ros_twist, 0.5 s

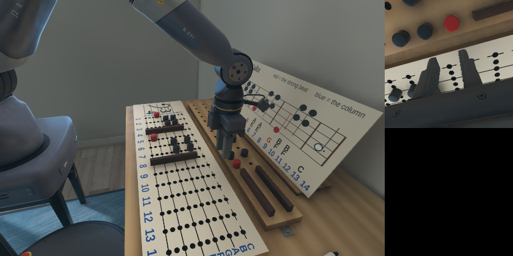R 569 -78 53, -1 0 -100, -1 -100 0, 30. Base. Camera 359 -481 383, 25 83 -50, 96 -28 1

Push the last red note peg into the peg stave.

twist: {linear: {x: 0.070, y: -0.028, z: -0.020}, angular: {x: 0.00, y: 0.00, z: 0.00}}
gripper: {position: 0.030}
cmd_vel: {linear: {x: 0.000, y: 0.000}, angular: {z: 0.000}}
